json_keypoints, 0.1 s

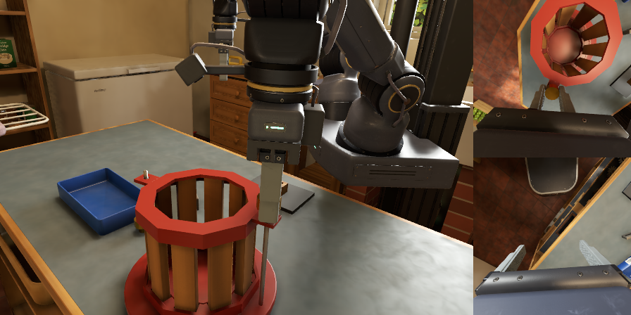R 444 -37 1022, 0 0 -100, 0 100 0, 110. L 362 630 986, 0 0 -100, -14 -99 0, 26. Base. Camera 402 954 1180, 0 -92 -40, -100 -1 3
{"right": {"points": [444.2, -36.7, 1142.2, 443.9, -101.9, 1022.4, 444.0, 28.1, 1022.1]}, "left": {"points": [362.0, 629.7, 1106.3, 359.2, 607.5, 986.2, 365.5, 653.0, 986.4]}, "base": [0.0, 0.0, 0.000]}

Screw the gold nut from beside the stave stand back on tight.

{"right": {"points": [444.2, -37.0, 1142.1, 444.1, -102.1, 1022.2, 444.1, 27.9, 1022.1]}, "left": {"points": [362.2, 629.1, 1106.2, 352.0, 614.7, 986.1, 373.4, 643.8, 986.2]}, "base": [0.0, -0.1, 0.000]}
